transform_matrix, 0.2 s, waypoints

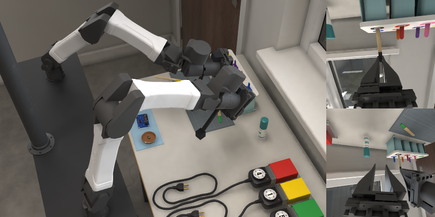R 552 -188 154, 72 30 -63, -27 95 15, 27. L 617 -61 162, 96 -7 -25, 7 100 -1, 9. Camera 79 -955 1171, 20 63 -75, 94 -35 -5
right matrix: -0.644 -0.265 0.718 0.552 -0.060 0.953 0.298 -0.188 -0.763 0.149 -0.629 0.154; gripper: 0.027
left matrix: -0.255 0.070 0.964 0.617 0.006 0.997 -0.071 -0.061 -0.967 -0.013 -0.255 0.162; gripper: 0.009

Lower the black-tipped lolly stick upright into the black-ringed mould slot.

right matrix: -0.636 -0.273 0.722 0.552 -0.065 0.951 0.302 -0.188 -0.769 0.145 -0.623 0.154
left matrix: -0.241 0.070 0.968 0.617 0.000 0.997 -0.073 -0.062 -0.970 -0.018 -0.241 0.118; gripper: 0.006
